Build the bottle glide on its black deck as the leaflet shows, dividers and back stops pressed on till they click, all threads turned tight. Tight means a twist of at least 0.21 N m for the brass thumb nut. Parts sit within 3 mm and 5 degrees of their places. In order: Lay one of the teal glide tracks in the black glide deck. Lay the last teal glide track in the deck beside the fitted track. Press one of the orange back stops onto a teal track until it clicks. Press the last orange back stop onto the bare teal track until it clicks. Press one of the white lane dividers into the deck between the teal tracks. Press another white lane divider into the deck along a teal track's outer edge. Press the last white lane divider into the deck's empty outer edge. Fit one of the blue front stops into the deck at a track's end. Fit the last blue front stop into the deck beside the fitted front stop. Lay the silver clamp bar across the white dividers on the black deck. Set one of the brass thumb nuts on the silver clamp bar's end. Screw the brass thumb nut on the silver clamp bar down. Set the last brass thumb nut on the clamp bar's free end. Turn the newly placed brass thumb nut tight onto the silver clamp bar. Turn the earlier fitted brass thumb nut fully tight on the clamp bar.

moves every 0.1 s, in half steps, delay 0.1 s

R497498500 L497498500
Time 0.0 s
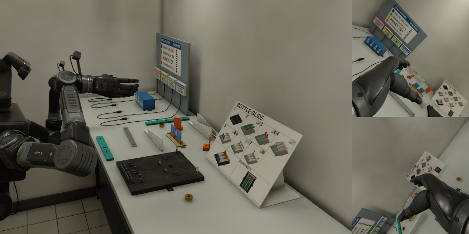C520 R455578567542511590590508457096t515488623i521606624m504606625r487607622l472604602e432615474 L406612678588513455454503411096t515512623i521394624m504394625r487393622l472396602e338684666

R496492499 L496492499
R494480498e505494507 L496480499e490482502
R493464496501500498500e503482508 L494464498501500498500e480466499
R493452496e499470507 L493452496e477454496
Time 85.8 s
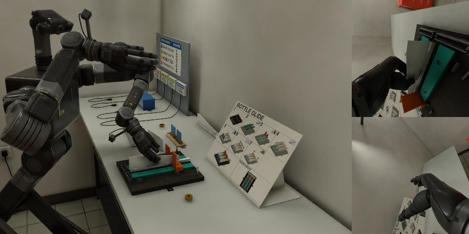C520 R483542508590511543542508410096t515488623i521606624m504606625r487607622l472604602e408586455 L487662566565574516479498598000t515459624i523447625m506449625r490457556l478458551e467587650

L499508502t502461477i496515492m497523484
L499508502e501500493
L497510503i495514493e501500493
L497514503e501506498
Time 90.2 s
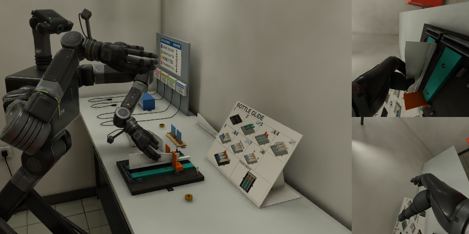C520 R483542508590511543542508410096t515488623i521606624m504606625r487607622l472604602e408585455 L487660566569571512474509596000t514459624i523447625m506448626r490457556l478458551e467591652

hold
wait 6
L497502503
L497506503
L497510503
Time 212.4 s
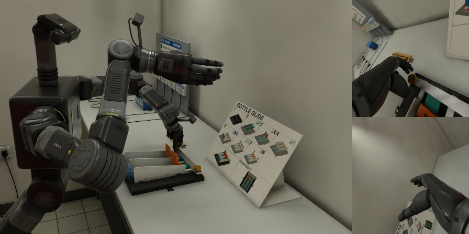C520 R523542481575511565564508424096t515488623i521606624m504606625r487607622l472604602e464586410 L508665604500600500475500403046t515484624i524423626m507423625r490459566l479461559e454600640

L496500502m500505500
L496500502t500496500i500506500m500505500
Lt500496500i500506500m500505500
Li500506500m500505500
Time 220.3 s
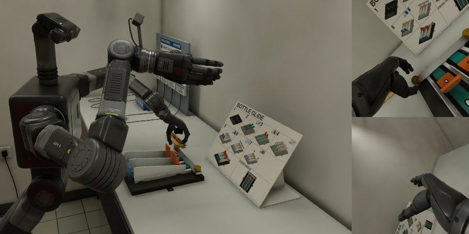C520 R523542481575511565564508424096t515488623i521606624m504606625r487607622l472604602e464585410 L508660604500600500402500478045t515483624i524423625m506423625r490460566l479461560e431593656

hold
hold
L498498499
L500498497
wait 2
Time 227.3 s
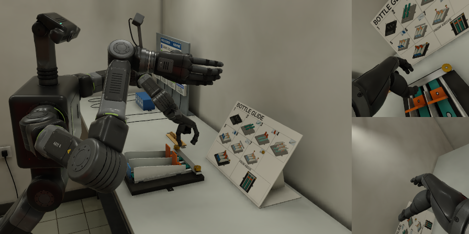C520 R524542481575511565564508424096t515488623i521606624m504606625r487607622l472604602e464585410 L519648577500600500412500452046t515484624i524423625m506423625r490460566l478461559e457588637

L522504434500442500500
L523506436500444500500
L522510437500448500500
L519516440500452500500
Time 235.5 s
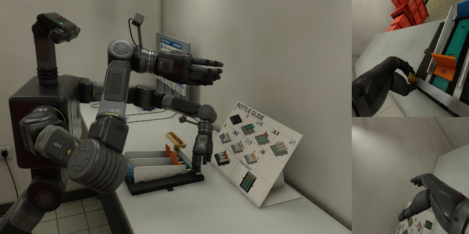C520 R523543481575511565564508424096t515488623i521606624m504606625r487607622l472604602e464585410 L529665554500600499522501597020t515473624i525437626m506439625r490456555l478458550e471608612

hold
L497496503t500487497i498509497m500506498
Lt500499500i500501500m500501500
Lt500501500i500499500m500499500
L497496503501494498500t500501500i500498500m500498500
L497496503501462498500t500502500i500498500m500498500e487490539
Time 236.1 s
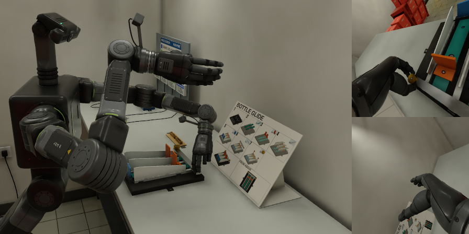C520 R524543481575511565564508424096t515488623i521606624m504606625r487607622l472604602e464585410 L529665554500600499522501598023t515475624i525436626m506437626r490456555l478458550e471608612

L497498503500428500500t500502500i500498500m500498500
L497498503499412502500t500507500i500491500m500491500r500501502l501502502
L496498502500410500500i499491499m500489499r500502506l500501503e472456558
L497496500500420500500t500504500i499493499m500490499r500502504l500502504
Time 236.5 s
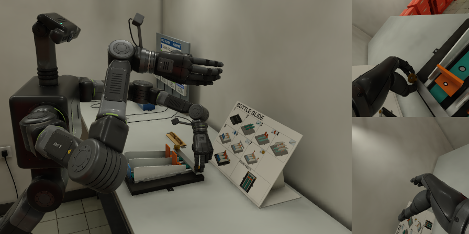C520 R523542481575511565564508424096t515488623i521606624m504606625r487607622l472604602e464585410 L529665555500600500481500598030t515477624i525432626m506433626r490457556l478458551e466605623

L497496497498430499500i499498499m500497499r500502506l501502504e494440519
L497500497497436500500r500501505l501502505
L497498500499436502500t500499500m500502500r500501505e498480506
L497496500499434502500r500500502l500500503e495518506
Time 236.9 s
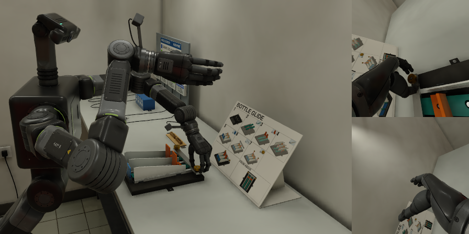C520 R524543481575511565564508424096t515488623i521606624m504606625r487607622l472604602e464586410 L529665554500600500434500575042t515481624i524425625m506425625r490460563l479461556e464594628

L497498500500432500500r500500502e496546502
L499498502500424500500r500500501e502554488
L500498503500412500500
L502496501500430497500
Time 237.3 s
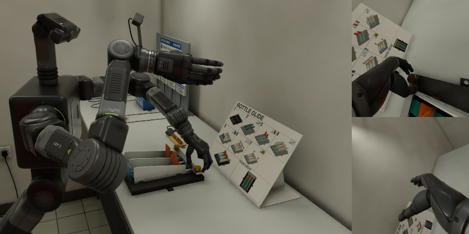C520 R523542481575511565564508424096t515488623i521606624m504606625r487607622l472604602e464585410 L529665554499600500407499536040t515481624i524426625m506426625r490460566l478461559e463601628

L500496500500466497500
hold
hold
L497500503
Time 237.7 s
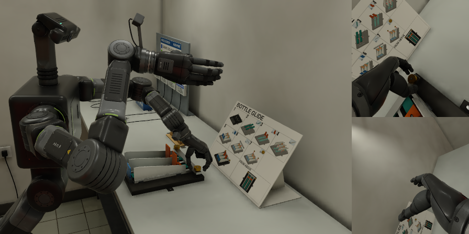C520 R524543481575511565564508424096t515488623i521606624m504606625r487607622l472604602e464585410 L529665554500600499400500505040t515481624i524426625m506426625r490460566l478461559e465604625

L497502503502500501500t500497500i500501500m500501500
Lt501489498i500505499m500505499r500500498l501500499
Lt500496500i500504500m500504500r500500501l501500501
Lt500497501i500504501m500504501r500500501
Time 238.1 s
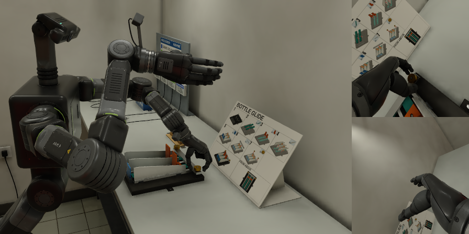C520 R523542481575511565564508424096t515488623i521606624m504606625r487607622l472604602e464585410 L529665554500600500400500505035t515477624i524427625m506427625r490460566l479461559e465604624

Lt499504501i500503501m500503501r500500501l500500501
Li500504500m500504500
Lt500503500i500506500m500505500
Li500506500m500505500
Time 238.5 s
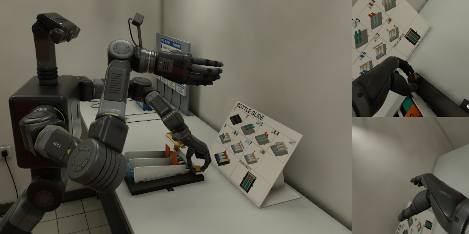C520 R523543481575511565564508424096t515488623i521606624m504606625r487607622l472604602e464585410 L529665555500600500400500505030t515477624i524432626m506432625r490460566l479461560e465604624

Li500505500m500505500
Li500500499m500505500
Lt501490498i499505498m500504498r500500499l500500499
Lt501481495i499510497m500508496r500500497l500500497
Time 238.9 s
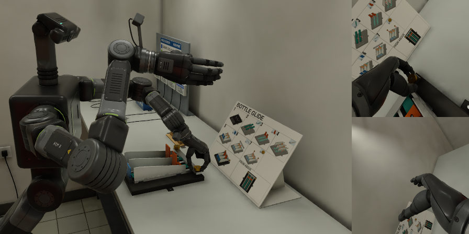C520 R524543481575511565564508424096t515488623i521606624m504606625r487607622l472604602e464585410 L529665555500600500400500505027t515478624i524435625m506437626r490460566l479461560e465604624

Lt502474492i498514496m500511494l501500497
Lt502477493r500500497
L497496500500506500500t503477493i498514495m499512494r500500497l501499497
L497498500500536500500m499512495r500500497
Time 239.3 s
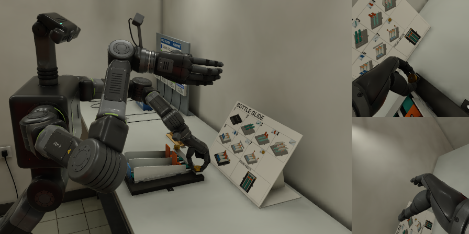C520 R524543481575511565564508424096t515488623i521606624m504606625r487607622l472604602e464585410 L529665555500600500400500505021t515473623i524437625m507438625r490460563l479461557e465604624

L497498500500566500500r500500497
L496498502500580500500i497515495r500500497l500500498
L496498499499580502500e491476516
L496498499497558500500t499478493m500510496r500499497l500500498
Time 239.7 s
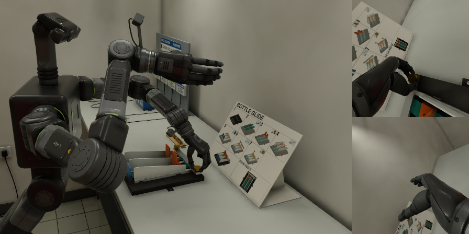C520 R524543481575511565564508424096t515488623i521606624m504606625r487607622l472604602e464585410 L529665555499600501412499547020t518472624i524436626m506439625r490460559l479460554e463602629

Le500486503
hold
Lt498478493r499499499l500499499
hold
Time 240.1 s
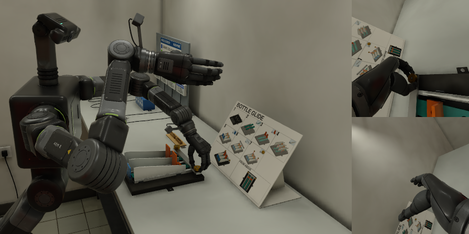C520 R524543481575511565564508424096t515488623i521606624m504606625r487607622l472604602e464585410 L529665555500600500422500562020t518473624i523436625m506439625r490459557l479460552e462599630

L496498499500510500500
L496498499500534500500t498478493r500499499l500499499
L497498500500558500500
L496498499498568499500
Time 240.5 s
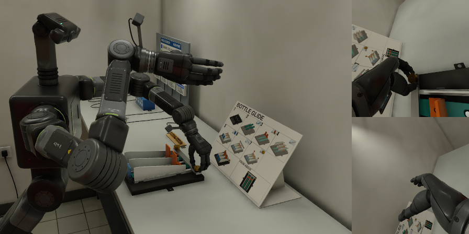C520 R524543481575511565564508424096t515488623i521606624m504606625r487607622l472604602e464585410 L530665555499600500432499574020t517472624i524436626m506439625r490458556l478459551e463599629

L494498498498570499500
L494498500498570499500
L494498500500562500500
L496498502499540502500
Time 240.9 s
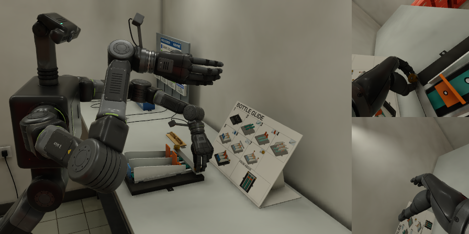C520 R524543481575511565564508424096t515488623i521606624m504606625r487607622l472604602e464585410 L530665554500600500474500597020t516472624i523436626m506439625r490458556l478458551e464606625

hold
hold
L496498502501532498500
L496498502501566498500e529502438
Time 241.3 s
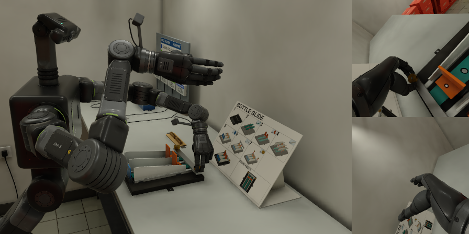C520 R524543481575511565564508424096t515488623i521606624m504606625r487607622l472604602e464585410 L530665554500600499487500599020t516472624i523435626m506439625r490458556l478458551e466608622

L496498502500582500500
L496498502500578500500t499479493i498518494m499509496r500499500
L496498502500550500500
hold
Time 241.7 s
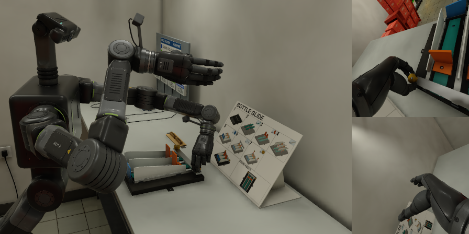C520 R524543481575511565564508424096t515488623i521606624m504606625r487607622l472604602e464585410 L529665554500600499539501592020t516473624i524437626m506439625r490457556l478458551e472608607

hold
hold
hold
L497498503500530500500
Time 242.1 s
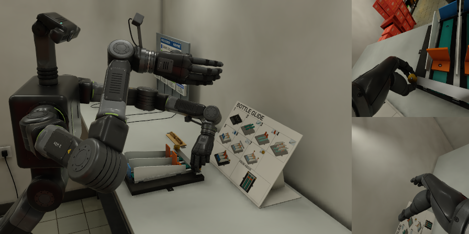C520 R523542481575511565564508424096t515488623i521606624m504606625r487607622l472604602e464585410 L529665554500600499543501590020t515473624i524437626m506439625r490457556l478458551e473608604

L499498504501558498500
L497498503501554498500
hold
hold
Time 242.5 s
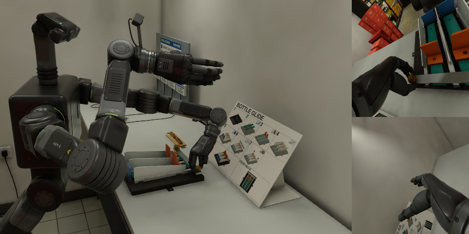C520 R524543481575511565564508424096t515488623i521606624m504606625r487607622l472604602e464585410 L529665554500600499568500574020t515473624i524437626m506439625r490457556l478458551e476606590

L499496504500502500500
hold
hold
hold
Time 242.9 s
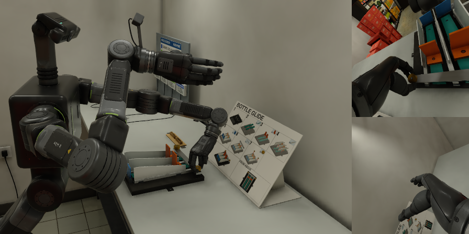C520 R523542481575511565564508424096t515488623i521606624m504606625r487607622l472604602e464585410 L529665554500600499569501573020t515473624i524437626m506439625r490457556l478458551e476606588

L496496505t500485496i498511496m500506498
L496494505t500495499i500503499m500502499
Lt500501500i500499500m500499500
L496496505500494500500t500501500i500499500m500499500
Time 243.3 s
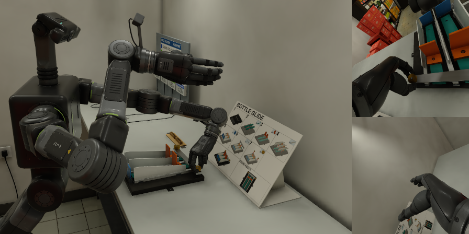C520 R524543481575511565564508424096t515488623i521606624m504606625r487607622l472604602e464585410 L529665554500600499569501573022t515473624i524436626m505438625r490457556l478458551e476606589

L497496503501468498500t500502500i500499500m500499500
L497496503500442500500t500502500i500498500m500498500e482506601
L496496505500424500500t500506500i500492500m500492500r500501502l500501501
L497498503500410500500t500508500i500491499m500488499r500503503l500502503
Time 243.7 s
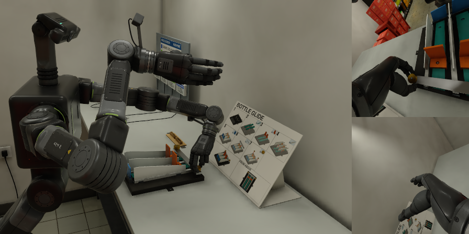C520 R523543481575511565564508424096t515488623i521606624m504606625r487607622l472604602e464585410 L529665554500600501541499591029t515477624i524432626m505433626r490457556l478458551e473607605

L499498502500398500500t500505500m501488498r500502506l501502506e455500611
L498496499497398500500t500501500m501495499r500500504l500500504
L497494497496406499500i500499500m501500500r500500503l501500502e466466574
L496496499497416497500r500500502l500500502
